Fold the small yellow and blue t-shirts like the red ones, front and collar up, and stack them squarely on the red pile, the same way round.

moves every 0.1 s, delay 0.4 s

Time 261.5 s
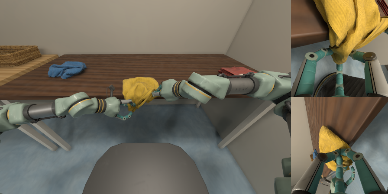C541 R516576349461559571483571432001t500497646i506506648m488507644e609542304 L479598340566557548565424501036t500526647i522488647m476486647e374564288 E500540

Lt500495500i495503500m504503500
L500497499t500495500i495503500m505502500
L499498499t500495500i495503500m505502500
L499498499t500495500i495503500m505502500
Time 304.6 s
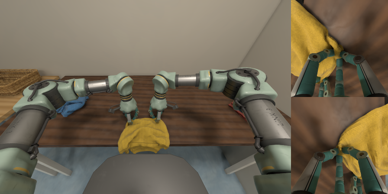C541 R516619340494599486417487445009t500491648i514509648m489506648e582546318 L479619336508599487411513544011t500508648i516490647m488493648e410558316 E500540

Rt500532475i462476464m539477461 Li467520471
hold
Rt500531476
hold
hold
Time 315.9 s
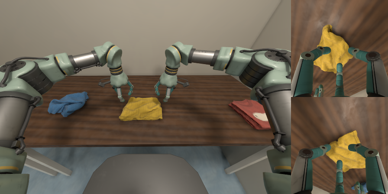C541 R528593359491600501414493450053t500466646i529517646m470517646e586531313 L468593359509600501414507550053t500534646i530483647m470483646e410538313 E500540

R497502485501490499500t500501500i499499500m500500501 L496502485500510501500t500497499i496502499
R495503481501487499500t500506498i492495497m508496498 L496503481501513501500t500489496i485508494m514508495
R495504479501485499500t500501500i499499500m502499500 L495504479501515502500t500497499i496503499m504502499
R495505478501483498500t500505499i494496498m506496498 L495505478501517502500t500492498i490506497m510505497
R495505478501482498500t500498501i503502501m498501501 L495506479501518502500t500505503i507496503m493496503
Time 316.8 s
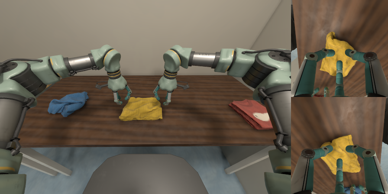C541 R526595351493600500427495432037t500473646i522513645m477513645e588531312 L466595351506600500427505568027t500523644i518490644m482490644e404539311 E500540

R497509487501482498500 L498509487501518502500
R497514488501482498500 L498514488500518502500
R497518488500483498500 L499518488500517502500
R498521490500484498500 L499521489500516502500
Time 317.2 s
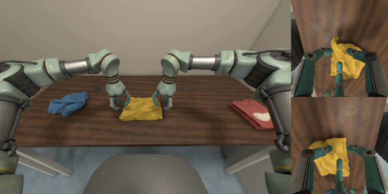C541 R524598345495600500443497418044t500470646i526515646m474515646e589531312 L465598345505600500443502582043t500530647i525485646m474485647e401539309 E500540

R499520493500486498500 L499520492500514502500
R500516495500489498500 L500516495500510502500
R500512497500493499500 L500511496500507502500
R500506498500496499500 L501506498501504501500
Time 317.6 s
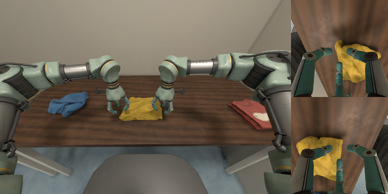C541 R523603341498600500461499408044t500470646i526515647m474515646e588533313 L464603341502600500462501592043t500530647i525485646m474485647e400541309 E500540

hold
hold
hold
R500501500 L501501499
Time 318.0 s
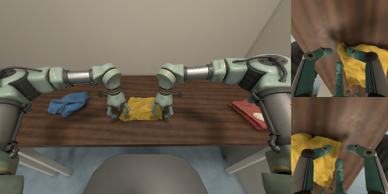C541 R523609340500600500473500404044t500470646i526515647m474515646e587535314 L464609340500600500473500596043t500530647i525485646m474485647e401543310 E500540

R500504501 L502503500
R500507502 L504507501
R500509502 L505509502
R500511503 L506511503
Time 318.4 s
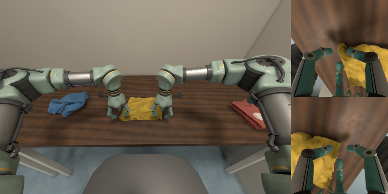C541 R523609340500600500474500403044t500470646i526515647m474515646e586535314 L464610340500600500474500597043t500530647i525485646m474485647e401543310 E500540

R500513503e496507503 L506513503
R500514502 L504514502
R500514500 L503514500
R500513499 L501513499
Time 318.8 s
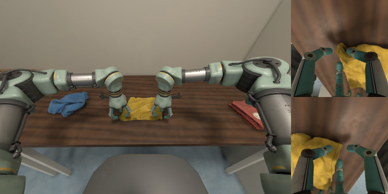C541 R523613341500600500474500403044t500470646i526515647m474515646e586537315 L465613341500600500474500597043t500530647i525485646m474485647e402545311 E500540

R500512499 L501511499
R500509499 L500509499
R500506500 L500506499
L500503499
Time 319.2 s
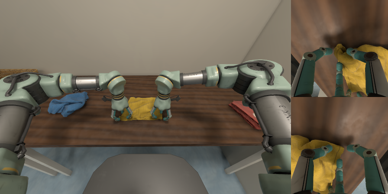C541 R523618342500600500474500403044t500470646i526515647m474515646e585540316 L466618341500600500474500597043t500530647i525485646m474485647e403549312 E500540

hold
R501501499
hold
Rm499499501
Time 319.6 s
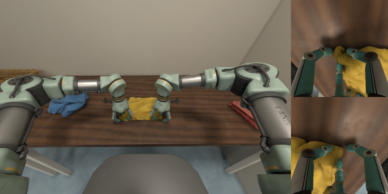C541 R522620342500600500474500403044t500470646i526515647m475515646e585541316 L466620342500600501474499597043t500530647i525485646m474485646e403550312 E500540

Lm499499501
Rt500502501i497498500m501498501 Lt500497500i498501500m502501501
R500501499t500504500i496497500m504497500 Lt500495500i496502500m503502500
R500501500t500505500i496497500 L500500500t500495500m504502500
Rt500505500i495497500m504497500 Lt500495500i496502500m504502500
R499501500500500500500t500505500i495498500m504497500 L501500500t500495500i496502500m503502500
Rt500505500i495498500 L501500500t500495500i496502500m503502500
R499501499t500505500i495497500m504498500 L501500500t500495500i496502500m503502501
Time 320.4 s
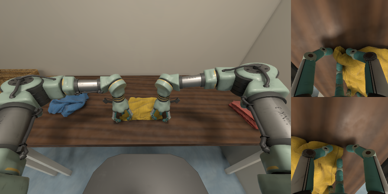C541 R522620342500600500474500403038t500473647i524513647m477514647e585542316 L467620342500600501474500597038t500526647i523486646m476486646e403550313 E500540

R499501499t500505500i495497500m503498500 L501500500t500495500i496503500
R499501500t500505500i495497500m503498500 Lt500495500i496503500m503502501
Rt500505500i495497500m503498500 L500500501t500495500i496503500m503503500
Rt500504500i495497499m503498500 L500500501t500495500i496502500m504503500
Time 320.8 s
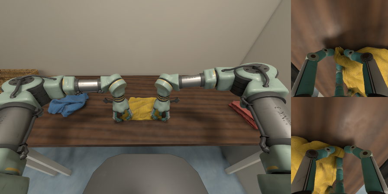C541 R522620343500600500474500403027t500479646i518511647m481511646e585542316 L467620342500600500474500597027t500520647i519489646m480488646e404550313 E500540

R499501499t500504500i495497499m503498500 Lt500495500i495502500m504503500
R499501499t500504501i495497500m503498501 L501500500t500494500i495503500
R499501500t500504500m503498500 Lt500494499i495503499m504503500
R499501500t500505500i496498500m503497500 L501500500t500493499i495503499m504503500
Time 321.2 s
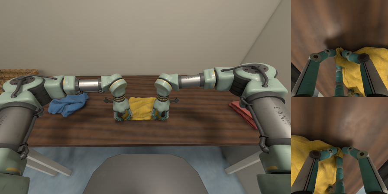C541 R522620343500600500474500403017t500485646i513508647m485510646e584542317 L467620342500600500474500597019t500515647i515491647m483490646e404550313 E500540

R499501500t500506500i495497500m504497500 L501501501t500493499i494503499
Rt500504500i495496499m504497500 Lt500498499m500501500
Rt500500499i498498499m504497500 L500501501t500493497i493505496m505505497
R499502500m505496499 Lt500481488i478514484m521514486
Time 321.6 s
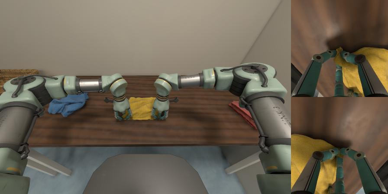C541 R521620344500600500474500403007t500490647i508505647m488508647e584542317 L468620343500600501474500597009t500510647i511494647m487491647e405550313 E500540

R499502500m506496499 L501501500t500470479i466520469m533521472
Rt500508496i490494494m508495495 Lt500466475i462523462m536523466
Rt500520489i474485481m521487483 Lt500467475
Rt500530480i463479466m532480469 L500500499i463523463
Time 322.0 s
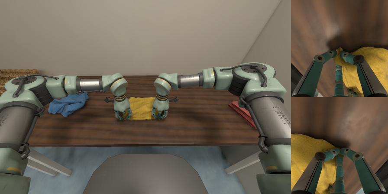C540 R521620344500600500474500403005t500491648i507505649m490507648e583542317 L468620343500600500474500597008t500508648i510493648m488491647e405550314 E500540

Rt500532476i460477459m536478463
Ri461477460m535478464
Rt500531477
R500498499 L500498499
R500495499501500500500 L500494500
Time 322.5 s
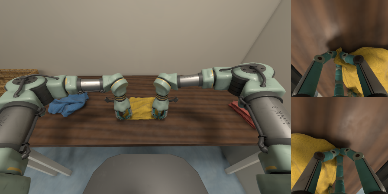C541 R521620344500600500474500403002t500492646i507505648m492506646e583542317 L468620343500600501474500597004t500506647i509493647m490492646e405550313 E500540

R501489500 L500488500501500499500
R501482500502500501500 L500482501
R501477501 L500477501502500499500
R500475501502500501500 L500475502502500499500
R500474501502500501500 L500473502502500499500
R501473501502500502500 L500474502502500499500
R501475501 L500475502502500499500
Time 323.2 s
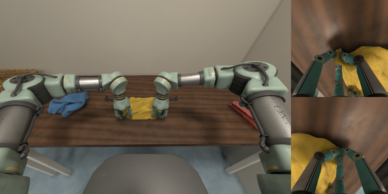C541 R521617344499600502474501403002t500492646i507505648m493506646e584539316 L468617344501600501474499597004t500506647i509493647m490492646e405548312 E500540

R501478501502500501500 L500478501
R501482500 L500481501501500499500
R500486500 L500486501501500499500
R500491500 L500491500
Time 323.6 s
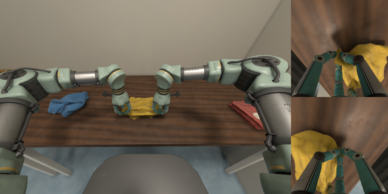C541 R521608345498600504474503403001t500492646i507505648m493506646e586534314 L468608345502600504474497597004t500506647i509493647m490492646e404543312 E500540

R500495500500500501500
hold
hold
hold
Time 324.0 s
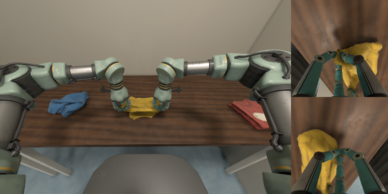C541 R521602346497600505474504404001t500492646i507505648m493506646e586531313 L468602346503600505474496597004t500506647i509493647m490492646e404540311 E500540

hold
hold
R501492500501501500500 L500491502502501499500
R501483501502502501500 L501482506503502499500
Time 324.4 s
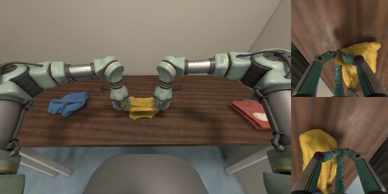C541 R521602346496600505474504404001t500492646i507505648m493506646e586531313 L468602346503600505474496597004t500506647i509493647m490492646e403540311 E500540

R502470502504504502500 L502470511506503498500
R503462503505505504500 L503462514507504497500
R506455503506505504500 L505455517509505497500
R507451503506506505500 L507451518510506496500
R508449502506506505500 L509449519510507496500
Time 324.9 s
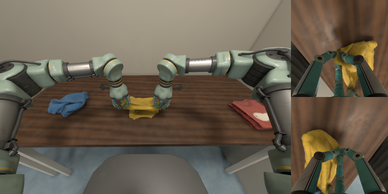C541 R521597346495600507472506404001t500492646i507505648m493506646e587529312 L468597348505600508476493597004t500506647i509493647m490492646e403537310 E500540

R509449501506506505500 L510448519510506496500
R510449500507506504500 L511448519510506496500
R510449499507507504500 L512449518511506496500
R511449498506508504500 L514449518512507496500
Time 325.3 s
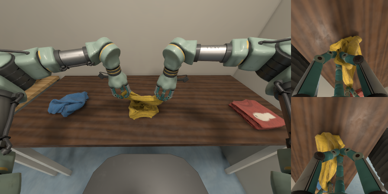C541 R523581348491598515465511407001t500492646i507505648m493506646e591521307 L471581355510598519482483597004t500506647i508493647m490492646e404530308 E500540

R511449497506508503500 L516450517513508496500
R513450495505508502500 L518451517513508495500
R514451494505508501500 L521452516513508495500
R515453492505509501500 L524453516513507495500
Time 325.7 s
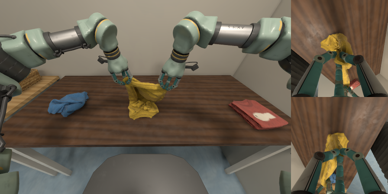C541 R526564349487596523457516411001t500492646i507505648m493506646e596514301 L475564362516594530488472595004t500507647i508493647m490492646e407522307 E500540

R516454490505509501500 L527454515513507495500
R517455489505509501500 L530456515513507496500
R518456489505508501500 L531457514513508496500
R519458488505508501500 L533458513514508495500
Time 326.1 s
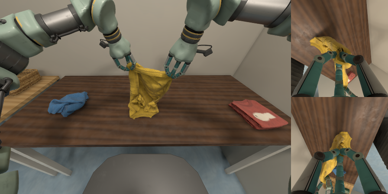C541 R531547347488595530448520417001t500492646i507505648m493506646e598506294 L482547368525588541495459591004t500507647i508493647m490492646e412517307 E500540

R520460488505509501500 L535459512514508495500i464523464
R521461488504510500500 L537462510514508495500
R521462489504510499500e500481477 L539463509514508496500
R522464489503510499500 L540465508513507496500
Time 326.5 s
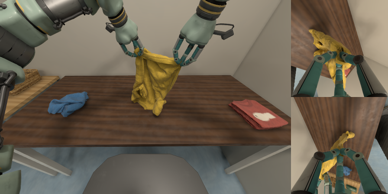C541 R537533344490592537440524424001t500492646i507505648m493506646e600499286 L493532374533579551501445584004t500507647i508493646m490492646e419512307 E500540

R522466488503510498500 L542466508513507496500
R523468488502510498500 L544468507513507496500
R523470488503510498500 L546471506513507497500
R524472488502510498500 L547473505513507497500
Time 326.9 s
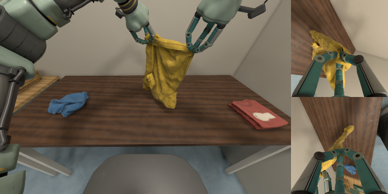C541 R545520341494590542431527433001t500492646i507505648m493506646e601493278 L506520378542568559505433574004t500507647i508493646m489492646e429510309 E500540

R524474488503509498500 L547475504512506497500
R522478489502508498500 L543479503511506497500
R519482491502507498500 L538483501510505497500
R514487493501506498500 L528487500507504497500
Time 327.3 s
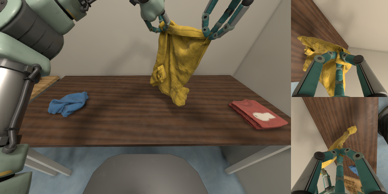C541 R554509337501589545425530442001t500492646i507505648m493506646e601488270 L523509381550558565508422563004t500507647i508493646m489492646e441508309 E500540

R509491495501504499500 L520491500505502498500
R504494496 L510494500503501499500
L504497499
hold
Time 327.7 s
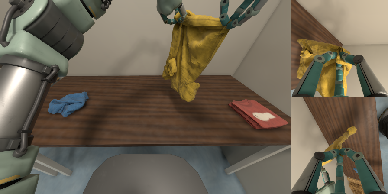C541 R560504335506588547421533449001t500492646i507505648m493506646e601486266 L536503382555549567509416554004t500507647i508493646m489493646e450508309 E500540

hold
hold
hold
hold
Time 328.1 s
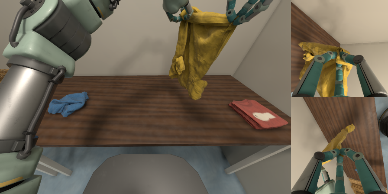C541 R563502334508588547420533451001t500492646i507505648m493506646e601485264 L540502383557546568509414551004t500507647i507493646m489493646e454508309 E500540

R498498498 L498499498
R497498498 L497499498
hold
hold
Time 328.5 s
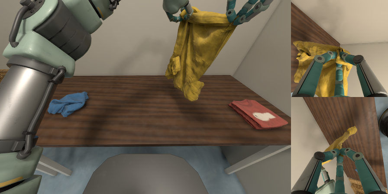C541 R563502334508588547420534451001t500492646i507505648m493506646e601485264 L540502383557546568509414551004t500507647i507493646m489493646e454508309 E500540

hold
hold
hold
hold
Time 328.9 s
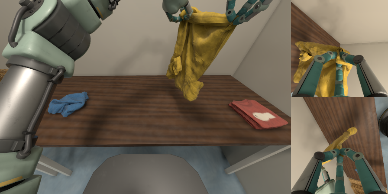C541 R562502334508588547420534451001t500492646i507505648m493506646e601485264 L539502383557546568509414551004t500507647i507493646m489493646e454508309 E500540

hold
hold
hold
hold
